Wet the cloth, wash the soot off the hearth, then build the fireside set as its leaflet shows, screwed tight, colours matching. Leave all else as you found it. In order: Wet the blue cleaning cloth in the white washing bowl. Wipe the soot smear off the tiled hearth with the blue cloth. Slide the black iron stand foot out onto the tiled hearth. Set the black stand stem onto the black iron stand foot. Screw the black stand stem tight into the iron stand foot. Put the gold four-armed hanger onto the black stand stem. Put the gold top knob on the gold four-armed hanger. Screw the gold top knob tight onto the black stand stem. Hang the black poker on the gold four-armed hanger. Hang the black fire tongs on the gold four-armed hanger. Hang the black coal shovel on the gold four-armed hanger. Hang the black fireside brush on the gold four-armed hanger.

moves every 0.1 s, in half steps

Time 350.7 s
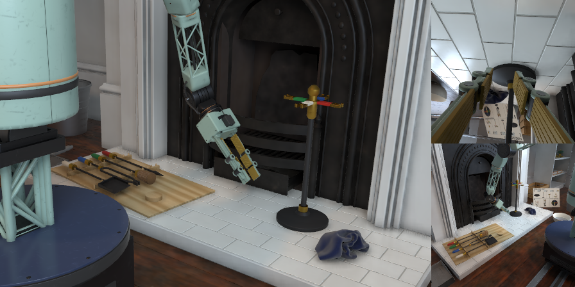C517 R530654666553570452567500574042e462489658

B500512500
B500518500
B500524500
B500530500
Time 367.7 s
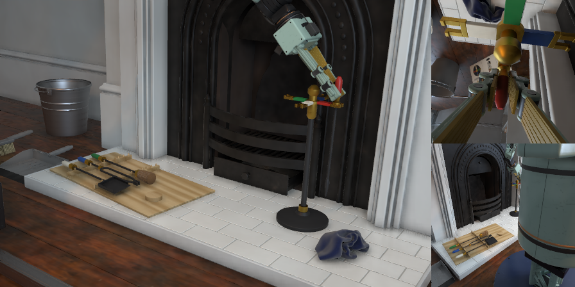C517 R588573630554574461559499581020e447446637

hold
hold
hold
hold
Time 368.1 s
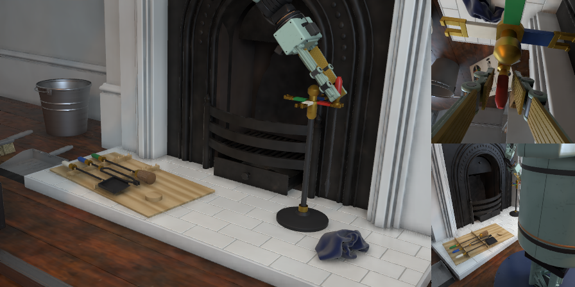C517 R588573631554574461559499581036e447446637

hold
hold
hold
hold
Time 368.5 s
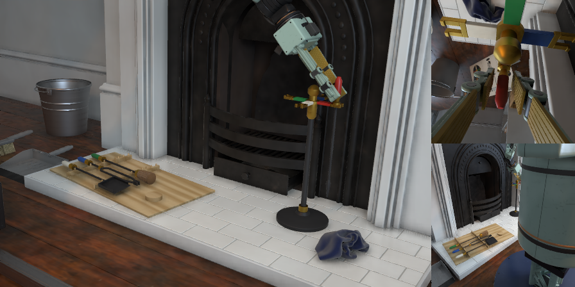C517 R588573631554574461559499581036e447446637

hold
hold
R493480504
R486458511
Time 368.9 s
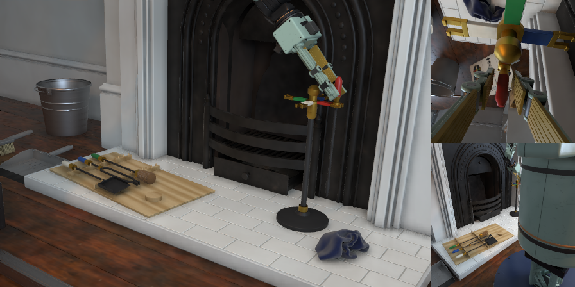C517 R587570631555574461559499581036e447443638

R477434517
R469430520
R452438528500504506500
R433464538500506508500
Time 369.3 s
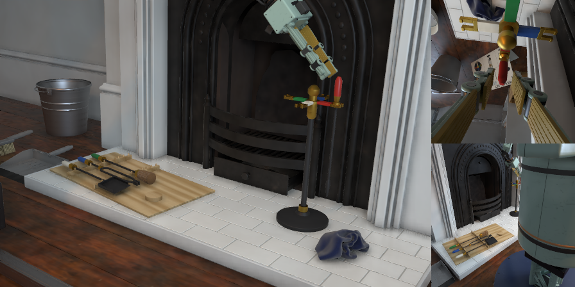C517 R579557637555574461559498581036e445422641

R414504546500508511500
R404534551500510514500
R401548553500510514500
R399548552500510514500
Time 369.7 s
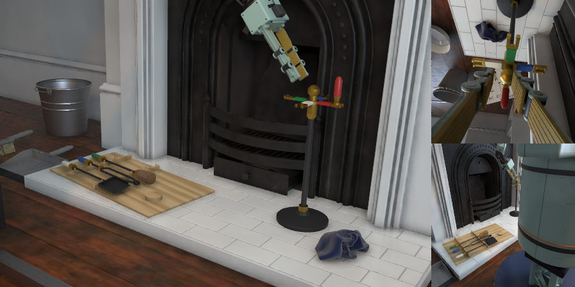C517 R559563648548578459563502578036e441414651

R399548552500510514500
R398550553497510514500
R398548553497510514500
R398548553497508511500
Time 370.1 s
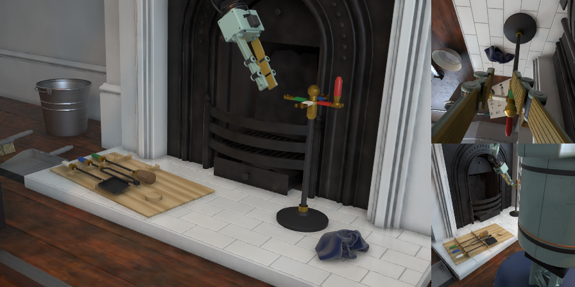C517 R537573660540580456567507574036e436414663

R399548552497508511500
R398550553497508511503
R399548552496508510500
R401548553497506508500
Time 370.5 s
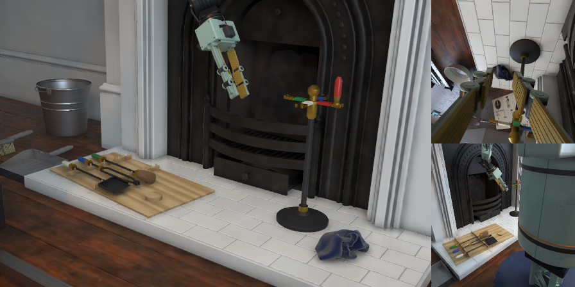C517 R515584671534581453569512571039e430417675

R401548553496506507500
R399548552496506507500
R398550553496504507500
R401546553494504506500
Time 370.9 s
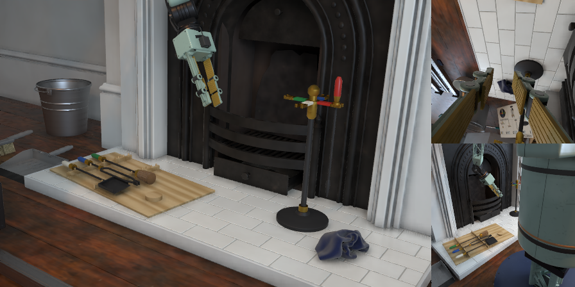C517 R494594683531580449571516569039e422422689

R401546553494504506500
R399548552496504504500
R399548552496502501500
R401546553496502501500
